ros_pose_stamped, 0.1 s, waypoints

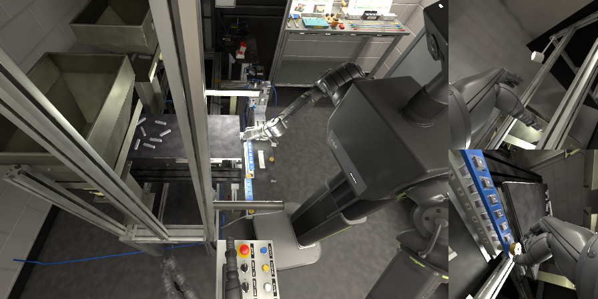R 272 -395 916, 2 -50 -86, 100 4 -1, 18, tips 11 17 105, 13 59 105, 6 36 62, -9 33 56, -18 32 50. L 548 192 1457, 15 -98 13, -88 -19 -43, 81, tips 13 10 103, 18 -89 104, 3 -89 105, -11 -90 102, -24 -88 86. Base. Camera 533 235 1793, -11 -55 -83, -99 17 2
right_pose: {position: {x: 0.2718, y: -0.3951, z: 0.9158}, orientation: {x: 0.668, y: 0.697, z: -0.182, w: 0.186}}
right_gripper: {position: 0.0176}
right_thumb: {thumb_x: 0.0108, thumb_y: 0.0174, thumb_z: 0.1046}
right_index: {index_x: 0.0127, index_y: 0.0590, index_z: 0.1052}
right_middle: {middle_x: 0.0056, middle_y: 0.0362, middle_z: 0.0623}
right_ring: {ring_x: -0.0086, ring_y: 0.0334, ring_z: 0.0558}
right_little: {little_x: -0.0180, little_y: 0.0324, little_z: 0.0502}
left_pose: {position: {x: 0.5484, y: 0.1922, z: 1.4567}, orientation: {x: 0.390, y: -0.532, z: 0.665, w: 0.350}}
left_gripper: {position: 0.0806}
left_thumb: {thumb_x: 0.0126, thumb_y: 0.0103, thumb_z: 0.1033}
left_index: {index_x: 0.0178, index_y: -0.0890, index_z: 0.1043}
left_middle: {middle_x: 0.0033, middle_y: -0.0895, middle_z: 0.1053}
left_ring: {ring_x: -0.0106, ring_y: -0.0901, ring_z: 0.1021}
left_little: {little_x: -0.0236, little_y: -0.0879, little_z: 0.0857}
base: {forward: 0.0000, left: 0.0000, turn_left: 0.000}

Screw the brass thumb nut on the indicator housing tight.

right_pose: {position: {x: 0.2613, y: -0.3730, z: 0.9158}, orientation: {x: 0.626, y: 0.720, z: -0.197, w: 0.226}}
right_gripper: {position: 0.0151}
right_thumb: {thumb_x: 0.0135, thumb_y: 0.0194, thumb_z: 0.1042}
right_index: {index_x: 0.0128, index_y: 0.0588, index_z: 0.1054}
right_middle: {middle_x: 0.0056, middle_y: 0.0363, middle_z: 0.0617}
right_ring: {ring_x: -0.0086, ring_y: 0.0338, ring_z: 0.0554}
right_little: {little_x: -0.0173, little_y: 0.0323, little_z: 0.0484}
left_pose: {position: {x: 0.5487, y: 0.1942, z: 1.4567}, orientation: {x: 0.389, y: -0.532, z: 0.666, w: 0.350}}
base: {forward: 0.0001, left: 0.0003, turn_left: 0.001}
